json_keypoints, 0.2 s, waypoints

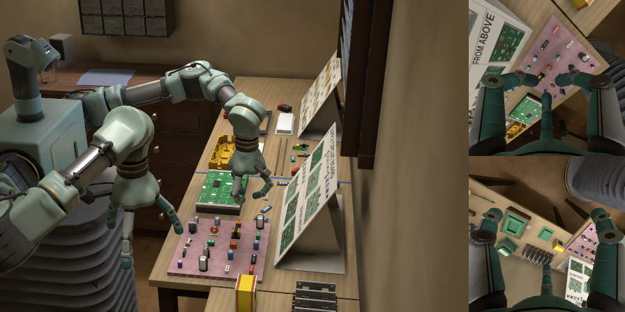R 387 -321 316, 0 0 -100, 0 100 0, 142, tips 0 -82 147, 71 41 147, -71 41 147. L 557 62 190, 0 0 -100, -38 -93 0, 29, tips 0 23 133, 19 -11 133, -19 -12 133. Base. Camera 708 -1236 984, -12 88 -46, 99 14 0
{"right": {"points": [386.8, -320.9, 436.3, 386.6, -401.8, 316.2, 386.6, -239.7, 316.5], "thumb": [0.0, -81.8, 146.7], "index": [70.7, 40.8, 146.7], "middle": [-70.7, 40.8, 146.7]}, "left": {"points": [557.2, 62.4, 310.4, 548.0, 39.3, 190.4, 566.6, 84.9, 190.3], "thumb": [0.0, 22.8, 132.7], "index": [19.4, -11.4, 132.6], "middle": [-19.3, -11.5, 132.6]}, "base": [0.0, 0.0, 0.000]}

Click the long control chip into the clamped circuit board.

{"right": {"points": [386.2, -320.6, 436.1, 386.1, -401.5, 316.0, 386.0, -239.4, 316.1]}, "left": {"points": [568.1, 54.1, 220.4, 558.9, 31.2, 100.5, 578.2, 75.9, 100.3], "thumb": [0.0, 22.2, 132.5], "index": [19.1, -11.5, 132.6], "middle": [-19.1, -11.6, 132.6]}, "base": [0.5, -0.3, 0.000]}
